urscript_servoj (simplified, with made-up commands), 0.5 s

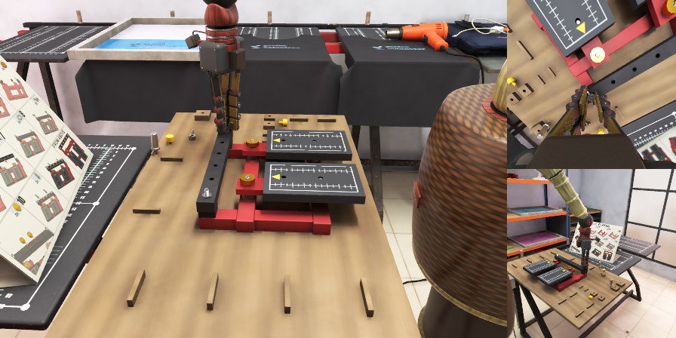R joints 8 22 35 85 0 37 -167, 609 -82 99, 0 0 -100, 36 93 0, 17. Torso joints 261. Camera 370 729 461, 18 -85 -50, -98 -21 -1
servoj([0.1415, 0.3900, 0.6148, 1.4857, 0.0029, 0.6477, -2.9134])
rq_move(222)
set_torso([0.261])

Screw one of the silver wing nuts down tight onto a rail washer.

servoj([0.1419, 0.3924, 0.6127, 1.4829, 0.0045, 0.6513, -2.3678])
rq_move(237)
